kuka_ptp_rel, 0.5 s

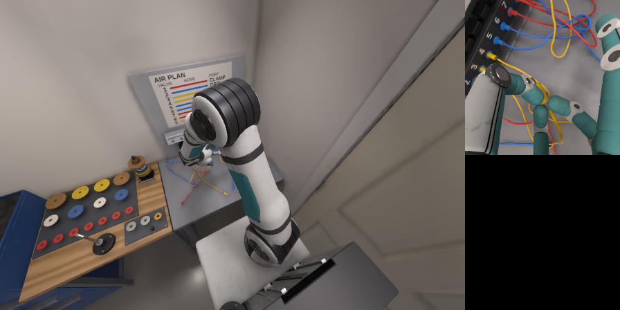R joints -18 23 126 -78 35 -61, 576 15 193, 47 -45 -76, -67 38 -64, 10, tips 0 -11 129, 89 -29 145, 10 10 132, -10 10 132, -98 -32 141. Torso joints 798. Base. Camera 11 153 880, 57 -29 -77, -45 -89 0

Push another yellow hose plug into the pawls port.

PTP_REL {A1 6.96, A2 5.70, A3 -5.35, A4 -24.10, A5 -2.83, A6 -17.42}
GRIP(0.0)
SET_thumb({thumb_x 0.0, thumb_y 1.1, thumb_z 1.0})
SET_middle({middle_x -0.9, middle_y -0.8, middle_z 0.6})
